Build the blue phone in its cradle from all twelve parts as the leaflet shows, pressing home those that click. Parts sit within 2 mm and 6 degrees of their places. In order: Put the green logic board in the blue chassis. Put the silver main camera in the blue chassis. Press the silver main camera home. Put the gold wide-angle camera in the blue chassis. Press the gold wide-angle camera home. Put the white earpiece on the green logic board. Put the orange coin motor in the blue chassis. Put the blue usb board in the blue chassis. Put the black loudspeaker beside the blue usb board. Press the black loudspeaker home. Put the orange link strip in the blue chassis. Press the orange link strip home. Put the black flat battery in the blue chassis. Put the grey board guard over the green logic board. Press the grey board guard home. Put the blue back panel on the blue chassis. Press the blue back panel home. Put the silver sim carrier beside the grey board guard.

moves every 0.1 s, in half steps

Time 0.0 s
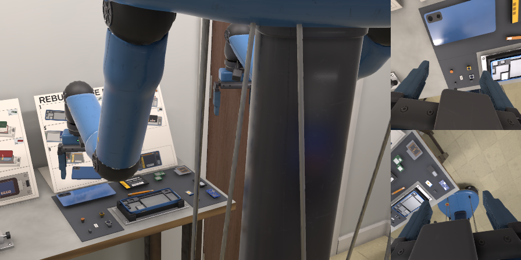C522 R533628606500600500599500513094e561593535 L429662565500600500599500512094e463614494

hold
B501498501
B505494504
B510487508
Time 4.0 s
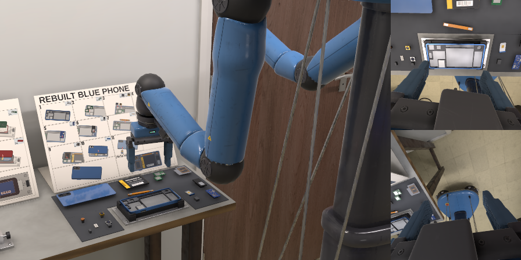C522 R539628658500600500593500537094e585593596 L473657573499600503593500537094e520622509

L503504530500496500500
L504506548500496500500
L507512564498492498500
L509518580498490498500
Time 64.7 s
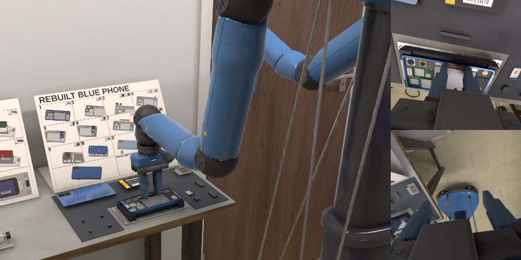C522 R540628657500600500593500537094e585592596 L474682576504600493585500552030e516621515

L500524498
hold
hold
hold
L502508498
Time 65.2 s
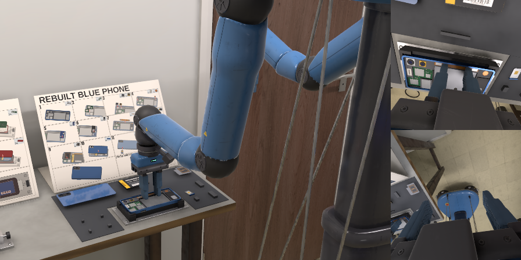C522 R540628657500600500593500537094e585593596 L474682576504600494585500552030e516621515

L500494498498500498540
L498484502498500500540
L494476510500500500540
L489472524502498500540
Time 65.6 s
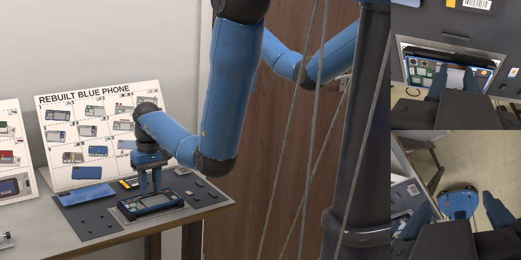C522 R539628658500600500593500537094e585593596 L473679577504600493585500552038e516621515

L480472539504498502540
L466480557504498504535
L459490572504496504500
L457502578506496504500
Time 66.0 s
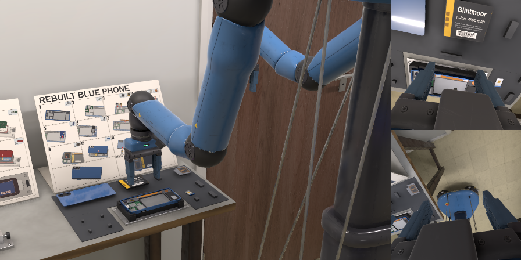C522 R539628657500600500593500537094e585593596 L467675589502600496584500554081e509618525

L457514574506496504500
L466524559504496502500
L476532543504498502500
L487532523
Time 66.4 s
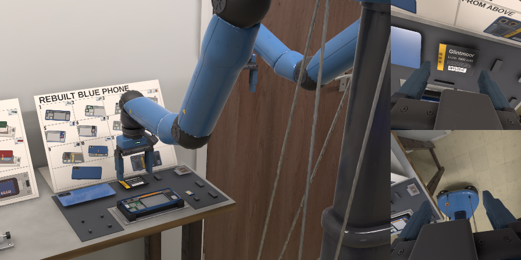C522 R539628658500600500593500537094e585593596 L459679602501600498583500556088e502612537

L494524508
L500514502502500502500
hold
L500500498
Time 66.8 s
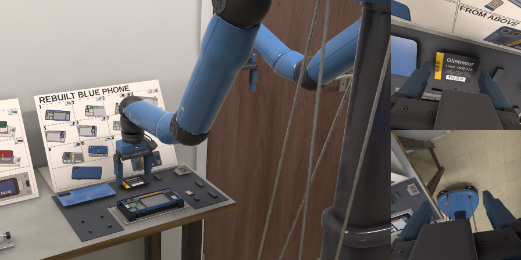C522 R539628658500600500593500537094e585593596 L458684604500600500583500556088e501612538

hold
hold
L500506500
L500512502
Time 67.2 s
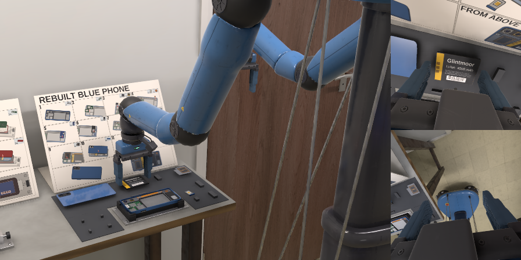C522 R539628658500600500593500537094e585593596 L458684604500600500583500556088e501612538

L500510502
L500506500
L500504500
hold
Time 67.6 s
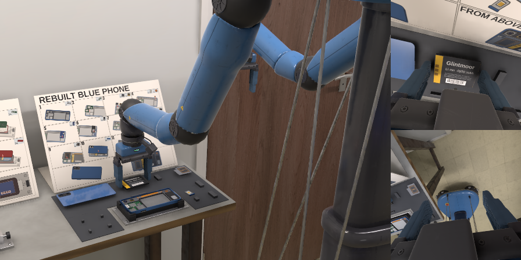C522 R539628658500600500593500537094e585593596 L458686604500600500583500556088e501611539

hold
L500498500500500500487
hold
hold
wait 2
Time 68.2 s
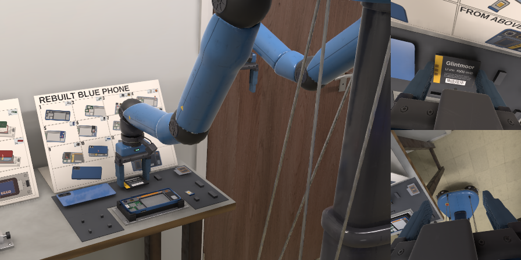C522 R539628658500600500593500537094e585593596 L458686604500600500583500556077e501611539

hold
L500500498500500500496
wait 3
L502486498
L504472494
L513460479
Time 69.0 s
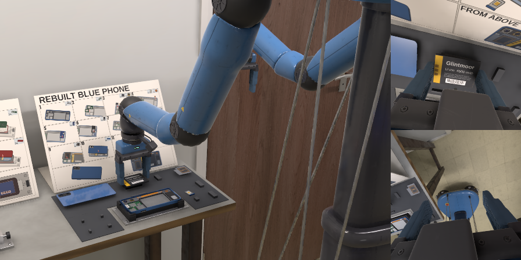C522 R539628658500600500593500537094e585593596 L458683604500600500583500556077e502612538

L522454461500502500500
L535458438
L545472420500504500500
L550488412
